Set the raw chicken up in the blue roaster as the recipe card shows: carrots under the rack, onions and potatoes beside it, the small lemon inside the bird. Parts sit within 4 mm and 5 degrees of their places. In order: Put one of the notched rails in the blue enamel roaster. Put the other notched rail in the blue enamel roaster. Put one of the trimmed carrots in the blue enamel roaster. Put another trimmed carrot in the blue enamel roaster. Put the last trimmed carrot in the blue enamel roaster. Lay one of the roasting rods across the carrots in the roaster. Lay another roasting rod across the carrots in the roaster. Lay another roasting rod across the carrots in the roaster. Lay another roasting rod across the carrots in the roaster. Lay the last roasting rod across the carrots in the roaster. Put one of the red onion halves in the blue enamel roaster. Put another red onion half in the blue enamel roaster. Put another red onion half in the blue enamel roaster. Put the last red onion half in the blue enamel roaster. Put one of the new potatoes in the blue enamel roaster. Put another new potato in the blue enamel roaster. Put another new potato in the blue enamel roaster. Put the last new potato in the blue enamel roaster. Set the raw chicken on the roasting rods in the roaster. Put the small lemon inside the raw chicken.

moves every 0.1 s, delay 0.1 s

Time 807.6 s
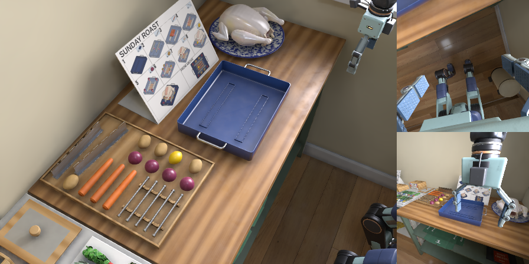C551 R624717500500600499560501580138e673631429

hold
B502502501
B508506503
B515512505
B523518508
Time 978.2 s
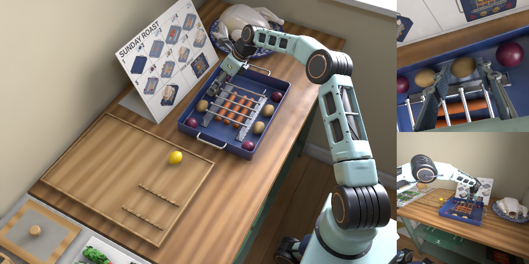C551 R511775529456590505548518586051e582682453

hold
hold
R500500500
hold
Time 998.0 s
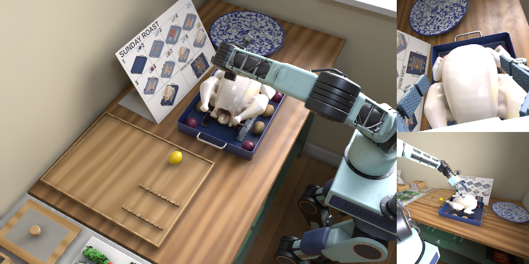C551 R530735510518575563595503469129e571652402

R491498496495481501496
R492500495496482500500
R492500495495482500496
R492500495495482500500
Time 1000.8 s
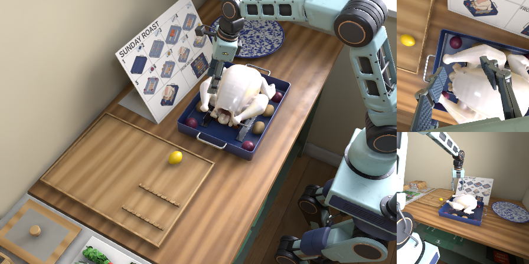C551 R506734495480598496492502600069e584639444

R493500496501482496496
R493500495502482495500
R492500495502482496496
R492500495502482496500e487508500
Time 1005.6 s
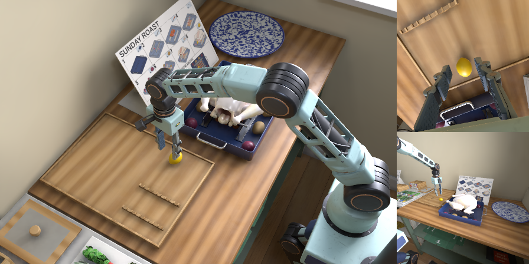C551 R472762444500600499423501564049e539653403

R501507500
hold
hold
hold
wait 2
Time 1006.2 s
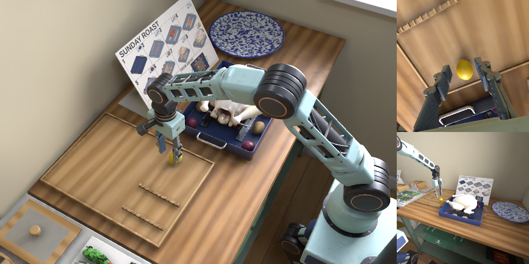C551 R472763444500600499423501564049e539654403

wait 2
R500506500
R501514500501501500500
R501519500
R501520499
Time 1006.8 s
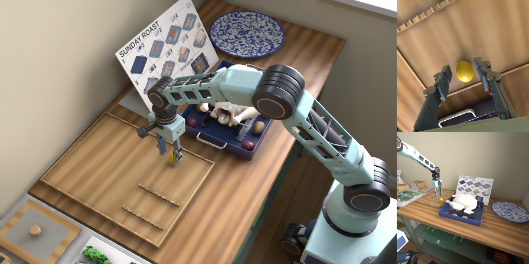C551 R473767444500600499424501565049e538654404

R500516499
R500509500
R500504500
hold
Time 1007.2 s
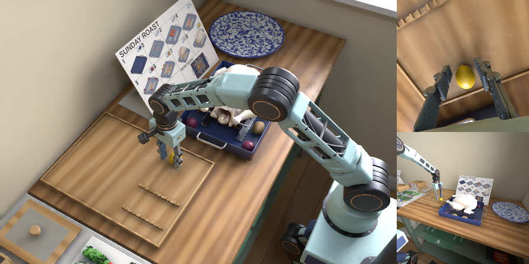C551 R473773444500600500424500565049e536657404

R500500500
R500499500500500500478
hold
R500500500
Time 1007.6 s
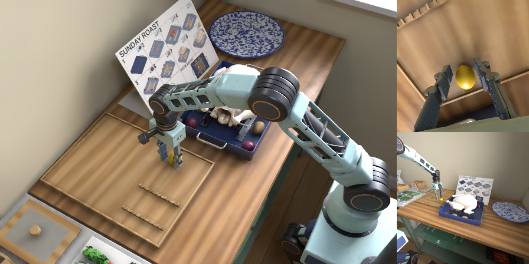C551 R473773444500600500424500565037e536657404

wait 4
R500500500500500500496
hold
hold
hold
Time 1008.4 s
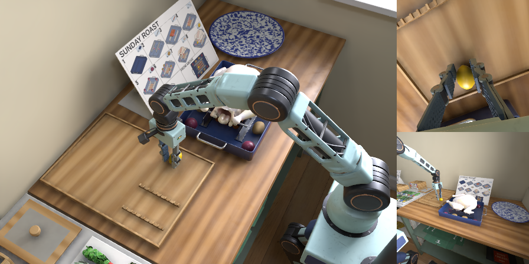C551 R473773444500600500424500565030e536657404

hold
R500492500
R501483501
R508471506500498500500e511488496
R517465512500497500500
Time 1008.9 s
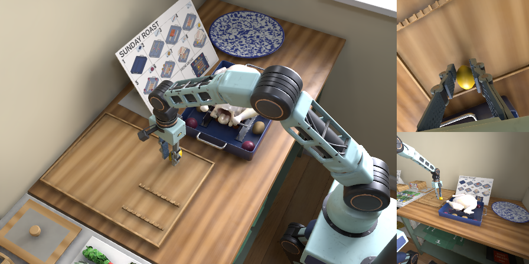C551 R474766445500600500423500564030e539654403

R530471518500495499500
R539482525500493499500
R543491529499493499500
R545496530500493499500
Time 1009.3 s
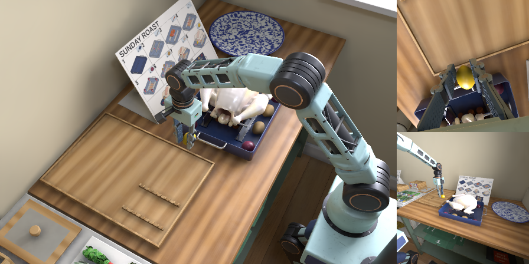C551 R487757453500600500418500557030e547647405

R544500529500492499500
R541502527500492499500
R532503521500494499500
R520503514500497500500
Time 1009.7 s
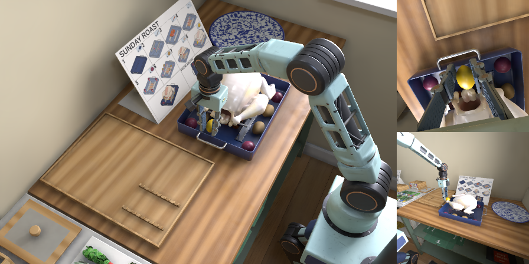C551 R506757465501600499412501548030e556643410

R509502506
R503501502
R500500500501500499500
hold
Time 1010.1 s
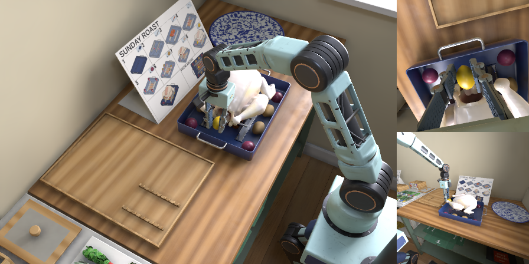C551 R509758468501600499411501546030e558642412

hold
R503500506500499501500
R506500513
R508500516
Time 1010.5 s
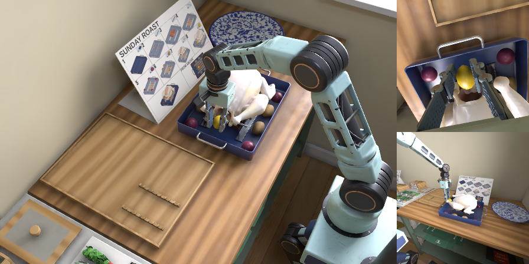C551 R511758471500600500411500545030e559642413

R508500516500499500500
R507500514
R507499512e498502503
R505499509
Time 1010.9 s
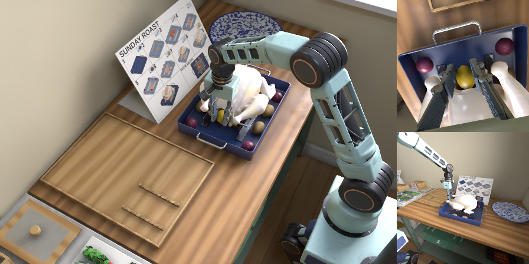C551 R514758477500600499411501545030e559643416

R503500506
hold
R500500502500500500510
R500500500500500500505
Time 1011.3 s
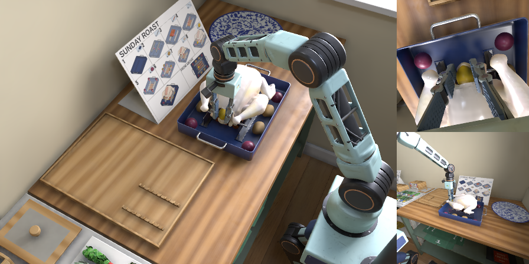C551 R515758479500600499410500545034e559644417

hold
hold
hold
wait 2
R497499495504501498500
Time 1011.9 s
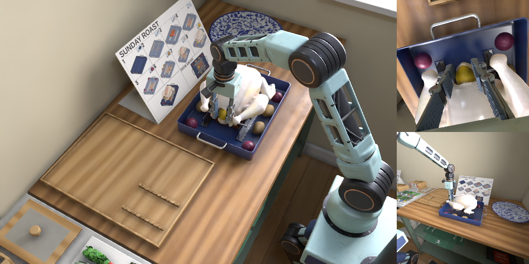C551 R515758479500600499410500545035e559644417

R494499489508501496497
R492499484511501494500
R492499486514501492494
R494500491516500492500
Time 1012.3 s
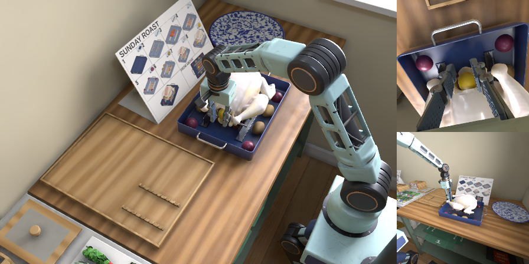C551 R512758473509598515411501546029e555642407

R497501494516500492497
R498501496515500492500
R497501496515500492497
R498501496516500492500
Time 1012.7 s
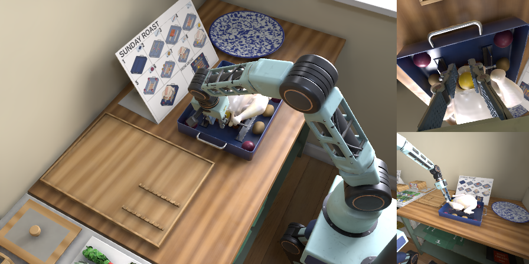C551 R511758471519592535411501546024e551643398

R498501496516500492497
R498501496516500491500
R498501497515500491500e476521468
R498502498515500492500
